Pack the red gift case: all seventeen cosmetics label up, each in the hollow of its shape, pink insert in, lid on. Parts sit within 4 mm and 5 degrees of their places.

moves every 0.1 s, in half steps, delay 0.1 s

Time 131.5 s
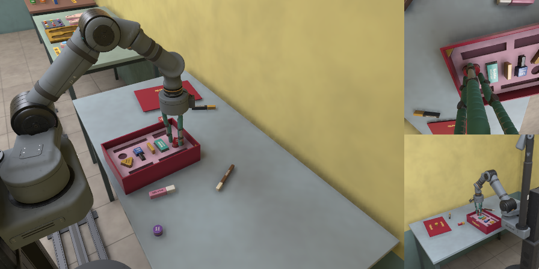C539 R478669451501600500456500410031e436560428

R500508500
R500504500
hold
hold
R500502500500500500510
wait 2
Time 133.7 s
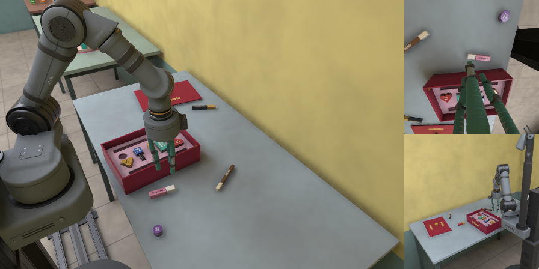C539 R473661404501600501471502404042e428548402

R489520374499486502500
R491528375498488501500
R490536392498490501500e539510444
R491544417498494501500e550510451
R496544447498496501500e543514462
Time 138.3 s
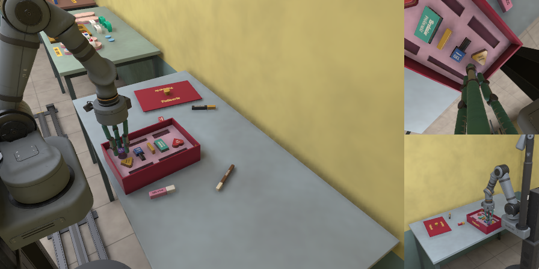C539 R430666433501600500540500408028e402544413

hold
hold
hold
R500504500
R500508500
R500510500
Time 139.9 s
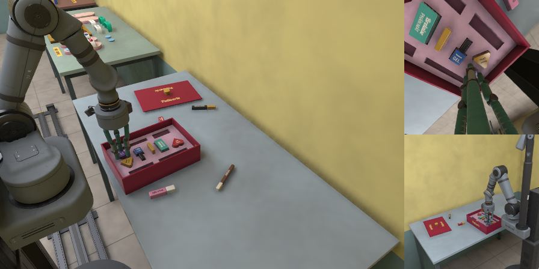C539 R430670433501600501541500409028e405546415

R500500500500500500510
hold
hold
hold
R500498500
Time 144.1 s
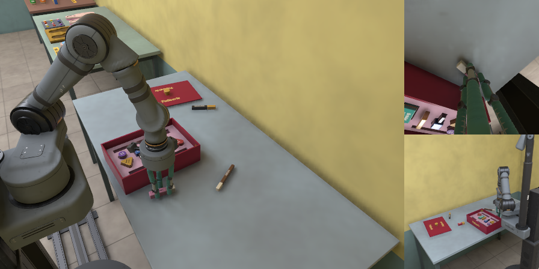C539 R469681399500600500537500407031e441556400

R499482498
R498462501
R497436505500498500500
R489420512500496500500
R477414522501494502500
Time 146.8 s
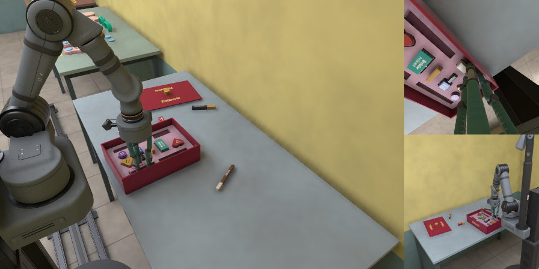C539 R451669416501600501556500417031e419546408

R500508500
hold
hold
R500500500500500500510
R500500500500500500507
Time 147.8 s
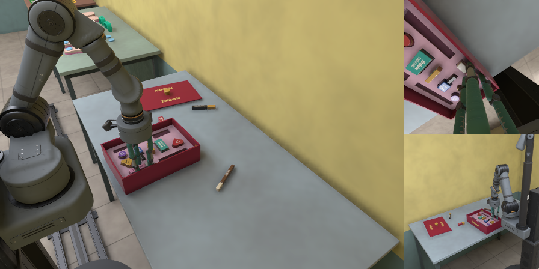C539 R451669416501600500556500417038e420546408

R500462500
R501464510
R502476529500498500500
R504488555500496500500
R505492586500494500500
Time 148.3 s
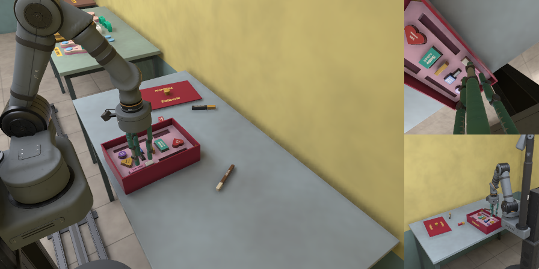C539 R451661420501600501557500418038e414543408

R506494609500490500505
R506494624500488500500
R506496630500486500509
R507498632502484499500
R507500632502484501510
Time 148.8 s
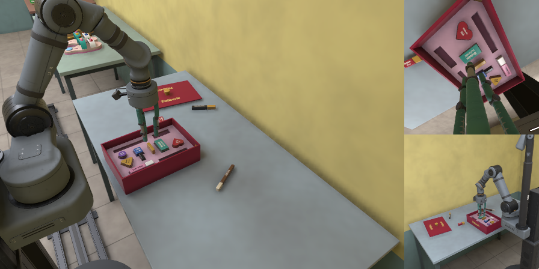C539 R453660451501600499565499424038e416547422

R509500631502484501500
R509504631502484501500
R507506632504486499500e519554576
R507516619504490499500
R505528599504492499500
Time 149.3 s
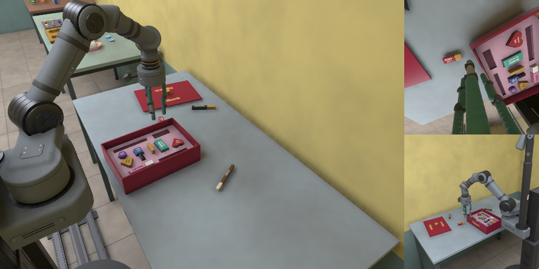C539 R455660485500600499575499434048e422558443

R506542569
R505554536504498501500
R502552512
R502540501
R502524499502500499500
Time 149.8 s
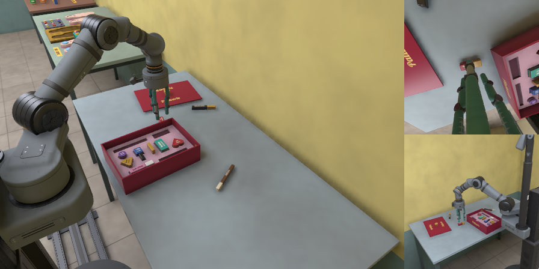C539 R456672498500600500577500436048e427571454

R502512499
hold
hold
hold
hold
R501510498
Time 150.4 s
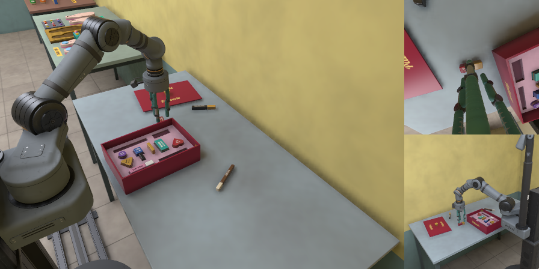C539 R456674498500600500577500436048e427572455

R501522498
R499528498
R500526500500498500500
R500520500
R501514502500500500483
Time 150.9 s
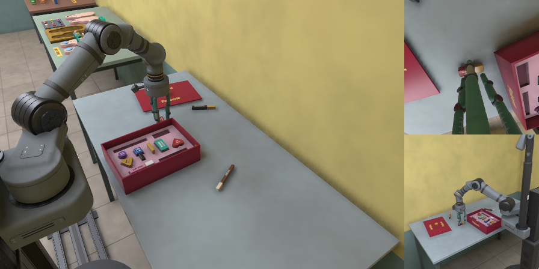C539 R456679497500600500577500436048e428575456

R500508500
hold
hold
hold
hold
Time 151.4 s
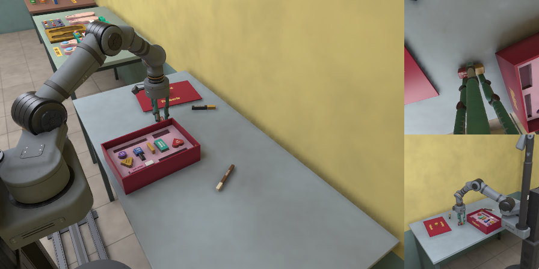C539 R456681497500600500577500436035e428576456

R500498500
R500484500500500500495
R500466500
R502438499
R501418498500502500500
R503416489500510500500
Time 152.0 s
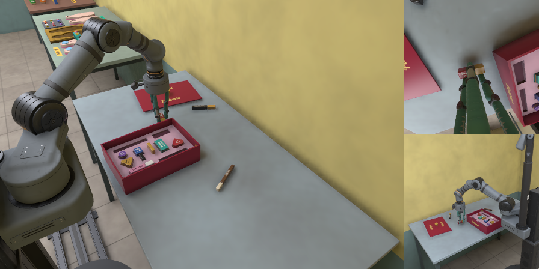C539 R456676497500600500577500436035e427572454

R504430474498524501500e487466471
R508452458498546501500
R507468448500564500500
R509484441500578500500
R510492443498586499500
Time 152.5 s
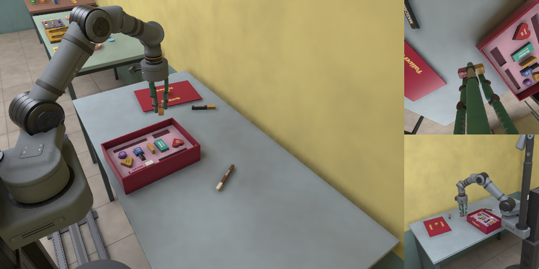C539 R457658489500600501553501415035e424562445

R508498443498586499500
R508502445499586498500
R508506443500578500500
R509512447500566500500
R508522458500546500500
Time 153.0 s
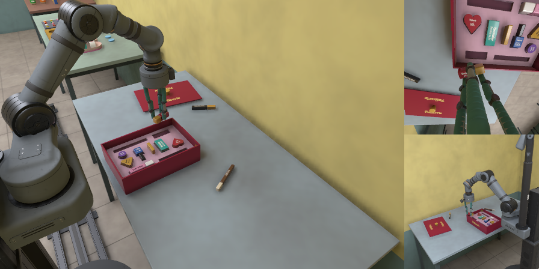C539 R460657474501600501479501402035e422557436

R504530472500528500500
R500532487
R501528496
R500518500
hold
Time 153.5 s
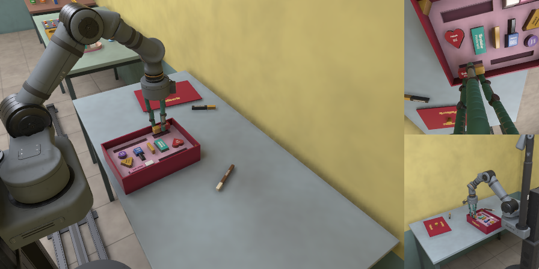C539 R461664467501600501456501410035e423559434

R500502500
R500500500
hold
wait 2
R500502500
R499506502
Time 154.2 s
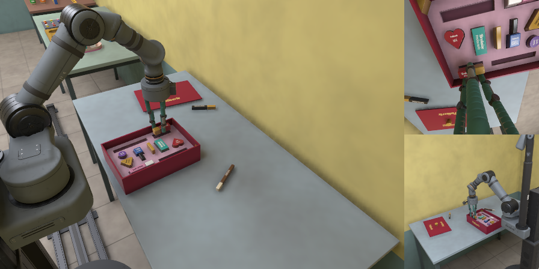C539 R461665467501600501456501410035e423559434

R497508503498502501500
R497508503
R498508501
R500508500e495510497
R499510498e498510499
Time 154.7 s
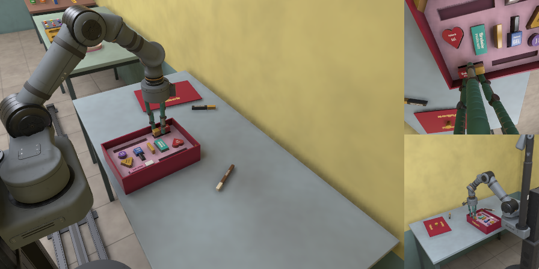C539 R460668467500600500456500410035e424560435

R499510498
R500510500
R501508502
R500506500
R500502500
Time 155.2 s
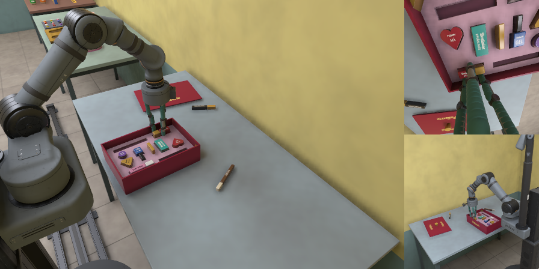C539 R460670467500600500456500410035e424562436

hold
hold
R500500500500500500510
R500500500500500500507
hold
hold
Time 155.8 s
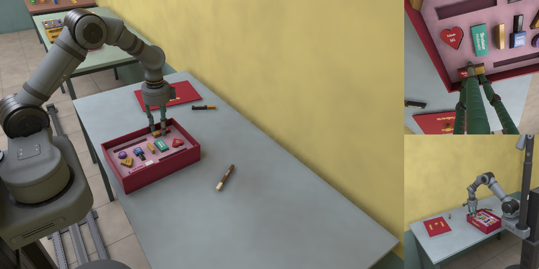C539 R460670467500600500456500410042e424562436

R500494500
R500482500
R500470500
R502462499
R510464493500498500500
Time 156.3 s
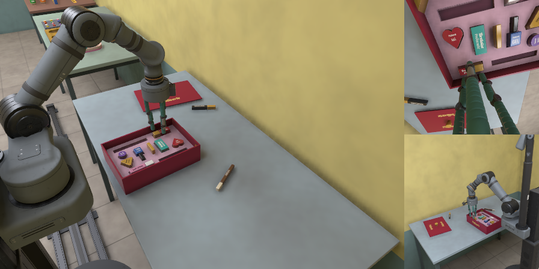C539 R460666467501600500456500410042e423560435

R524474482500496500500
R545484463500494500500
R571490445498488501500
R590492431498484501496
R600496423501478502500
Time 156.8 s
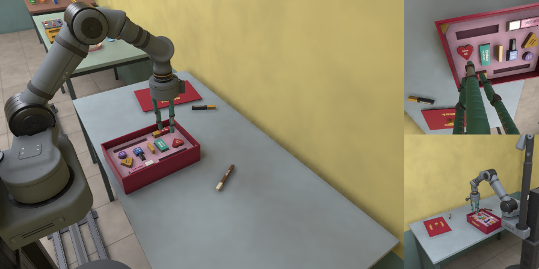C539 R469660460501600500461500408042e428557430

R603498418501476502494
R604500416500474500500e575516465
R603502418500472500500e572518463
R603508418500472500500e581520463
R601518421500476500500e585526464
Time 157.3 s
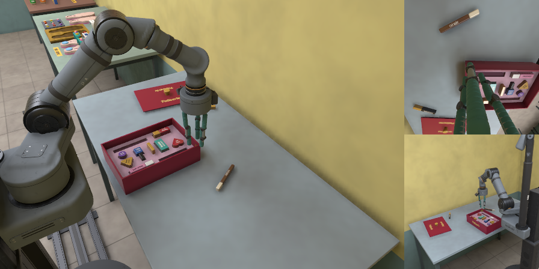C539 R499660436500600500485500401035e447559421

R600528423500480500500e585538464
R585540434499484498500
R562552450499490498500
R537552472501494498500
R517538488
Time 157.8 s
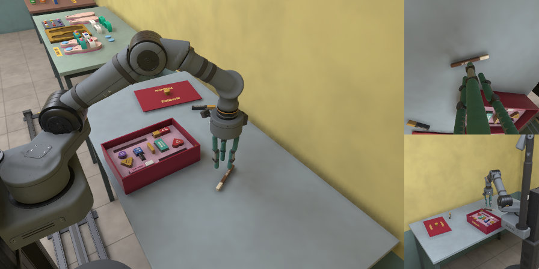C539 R521670418499600500499500400035e468569412

R504522499
R500510500
hold
hold
hold
hold
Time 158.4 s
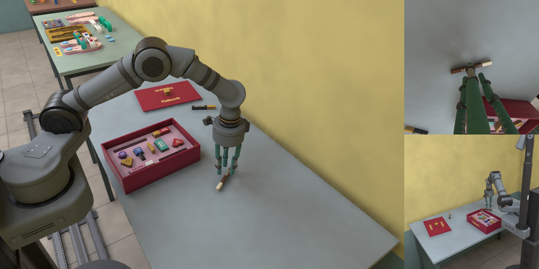C539 R522674417500600500500500400035e471572411

R499512502500498500500
R498522501
R498528501500498500500
R500526500
R500522500
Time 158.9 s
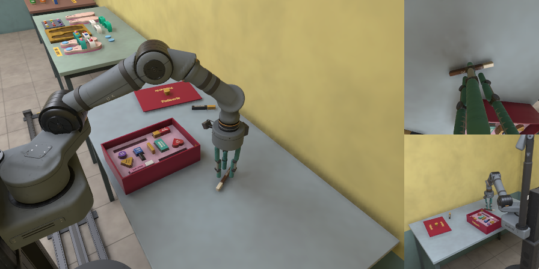C539 R522678417500600500501500400035e472574411

R500516500500500500482
hold
hold
R500500500
hold
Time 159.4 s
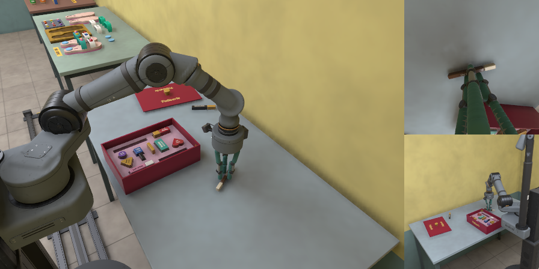C539 R522682418500600500501500400022e473576411

hold
R500498500500500500494
R500486500
R498470501
R487446506
R470428511500502500500
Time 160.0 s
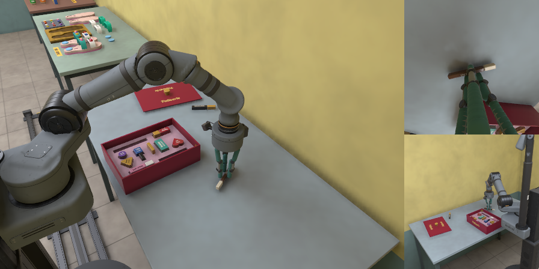C539 R522679418500600500502500400021e472574411

R443424519498506501500
R418432527498510501500
R398448535498514501500
R383464540499518502500
R375478542499520502500
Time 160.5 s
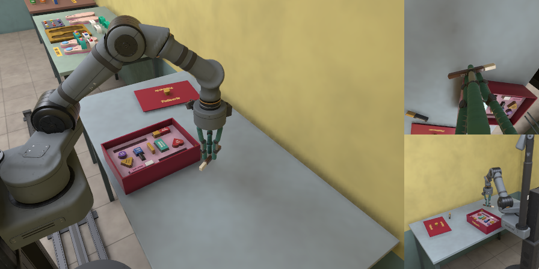C539 R505661424502600500495500400021e453559414

R373488543499522502500e398472515
R371494544499524502500
R371498544501524502500
R375502542500522500500
R377506542498522501500
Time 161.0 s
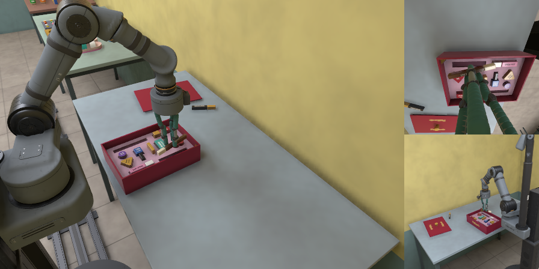C539 R471658436501600500474500403021e426550417

R377512542499520502500
R381516541501518502500
R398522535500514500500
R420528526500510500500e470498520
R453528517e494498521
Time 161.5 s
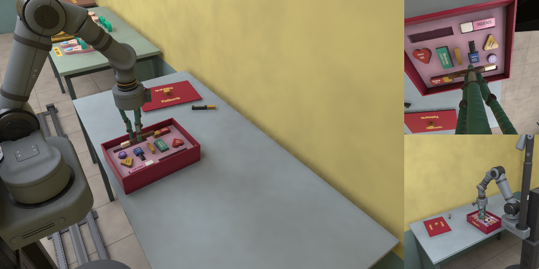C539 R442661446501600499459500409021e406547420

R480524508e502502512
R494514502
hold
R500500500
hold
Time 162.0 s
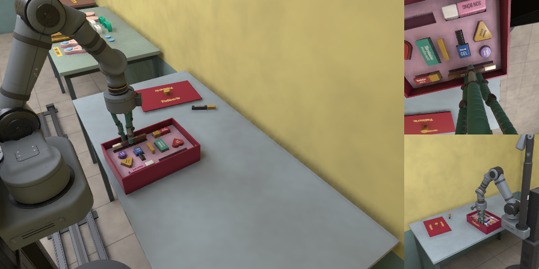C539 R433666449501600499456500410021e405548423

hold
hold
R500502500
R500508500
R500510500
R500510500502500499500
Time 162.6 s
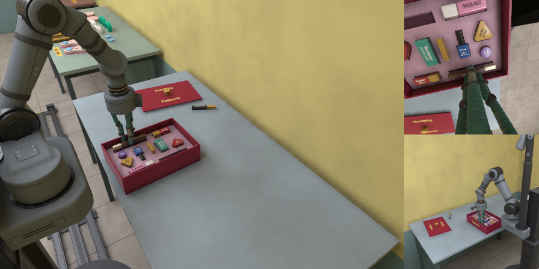C539 R433667449501600499456500410021e405548423

R500510500
R500510500
R502510499
R500510500
R500508500
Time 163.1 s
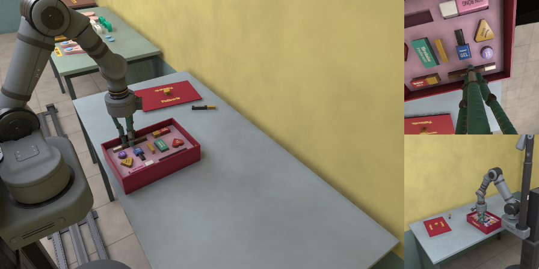C539 R433670449501600500456500410021e407549424

hold
hold
R500500500500500500510
R500500500500500500509
hold
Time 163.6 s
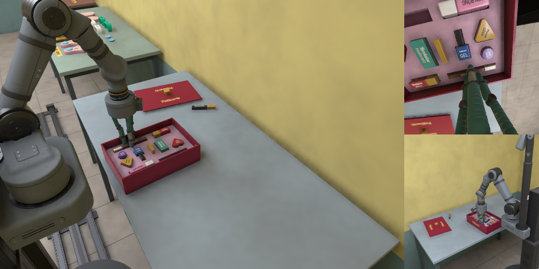C539 R433671449501600500456500410024e407550425

hold
R500498500
R500486500
R500472500
R501456502
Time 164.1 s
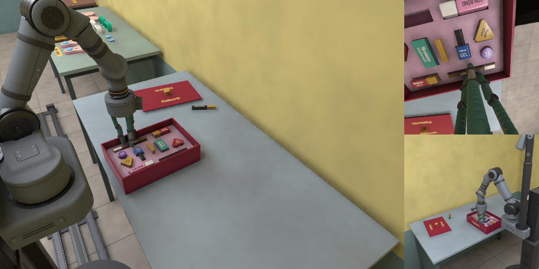C539 R433669449501600500456501410030e407549424

R502446501
R500450500
R500464500
R500482500
hold
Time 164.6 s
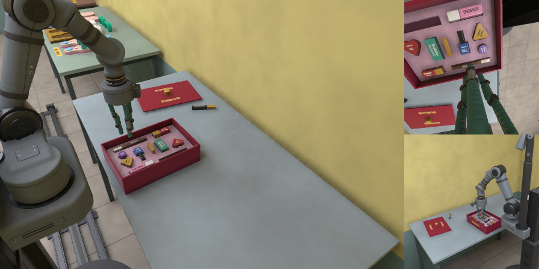C539 R433657449501600500456501410030e401544419

R500500500
hold
hold
B500506500
B500517500
B500530500
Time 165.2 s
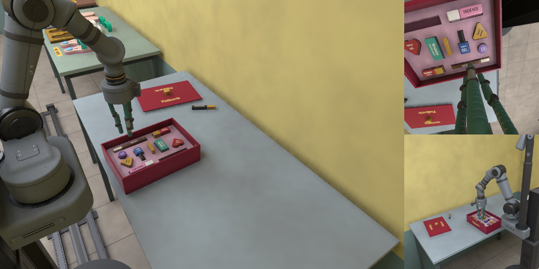C539 R433657450501600500456501410030e401544419

B500542500
B500551499
B500558499
B501562499
B501565500
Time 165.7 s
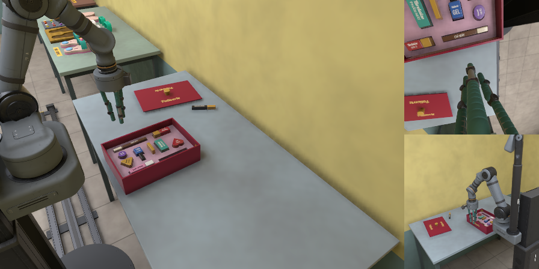C539 R419657472501600500456501410030e389544439

B500565500
B500563500
B500557499
B500550499
B500541500
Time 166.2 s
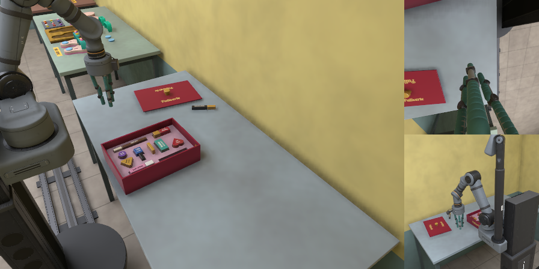C539 R402657501501600500456500410030e371544468

B500530500
B500517500
hold
hold
hold
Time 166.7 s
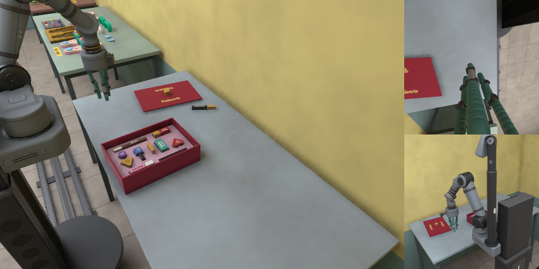C539 R396657510501600500456500410030e364544480

hold
hold
hold
hold
R516500504
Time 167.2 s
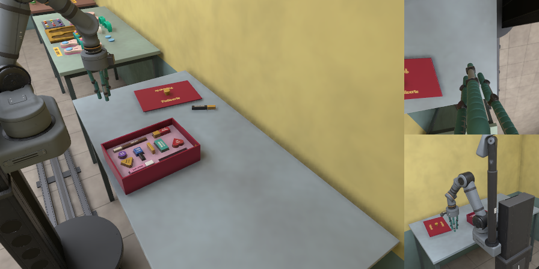C539 R397657510501600500456500410030e364544479

R536500508500498500500
R569502512500494500500
R595502517502490499503
R618502523501486498500
R628502523501484498505
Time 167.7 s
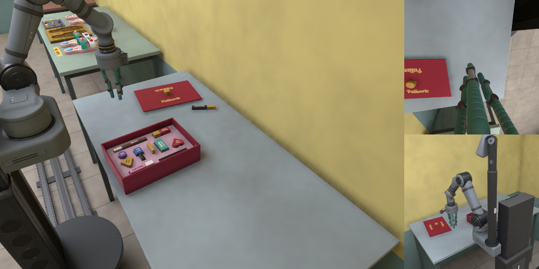C539 R413657513501600500461501408032e374546483

R631502525501482498500
R631504525501482498503
R631506525503480495500
R632508527503480495500
R632510527503480495500
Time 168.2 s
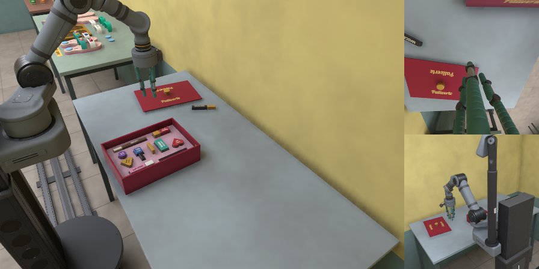C539 R448658519503600501477502403039e400555490

R632512527503480495500e597556516
R631516525503480497500e600568513
R631520525503482495500
R627526526503484495500
R621534526503486495500
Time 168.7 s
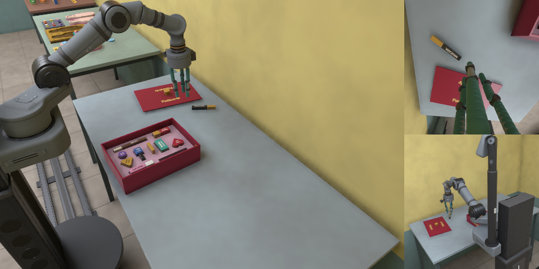C539 R483662525505600502495502400039e427571494

R603542521503490497500
R576546516503494497500
R543538512
R519528509
R506514506
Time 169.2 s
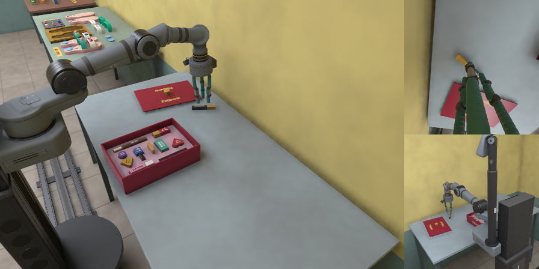C539 R503673528506600503501502400039e449595494

R503506503
hold
R501500502
hold
hold
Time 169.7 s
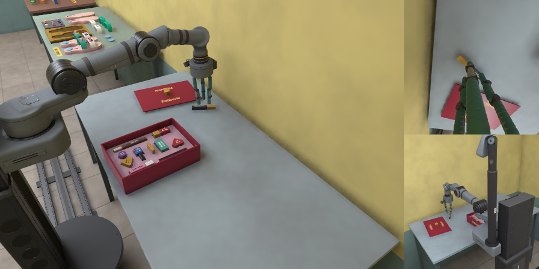C539 R504674529507600503501503400039e450597494

hold
R499510498500498500500
R499522496500496500500
R498528494499496502500
R499526498
R501522498500498500500
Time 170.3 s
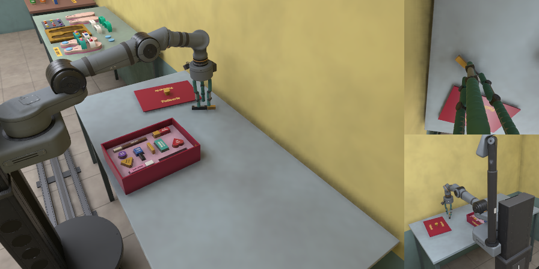C539 R503678528506600503504503400039e450598493

R500516500500498500484
R498508501500500500500
hold
hold
hold
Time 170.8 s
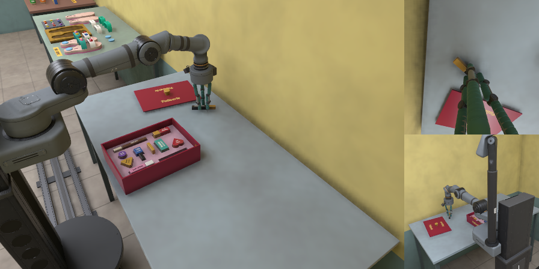C539 R503681528506600503504503400028e450601493

hold
R500498500500500500494
R500486500
R499472498
R495452485500498500500
R492436467500496500500
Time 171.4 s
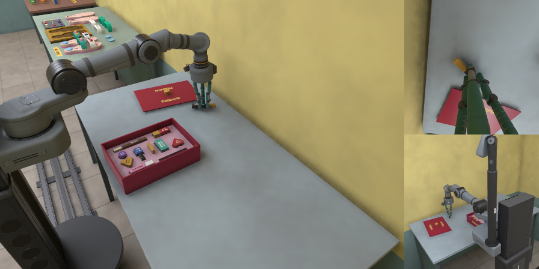C539 R503678528506600503504503400027e450599493

R482432441500494500500e467410475
R476440415498490501500
R470452394498484501500
R466462383499480502500
R464472375499478502500
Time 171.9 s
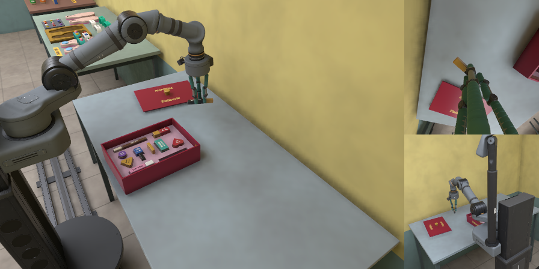C539 R499663510507600504513503401027e441575485

R466480375499476502500
R465486373499474502500
R465490373497474503500
R465494373499474502500
R467496372498474501500
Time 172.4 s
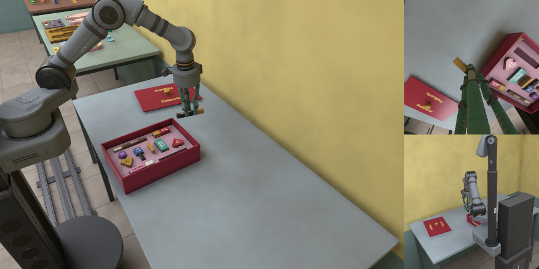C539 R489657477506600506534503406027e432559467

R467500372498476501500e483482438
R466502375499480502500
R467508387499484502500
R476514401498486501500
R483524430
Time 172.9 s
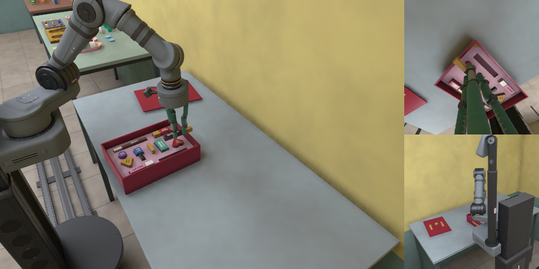C539 R480657444505600507552503415027e427553450

R490532461500496500500
R495532485
R499526496498500501500
R500516500
hold
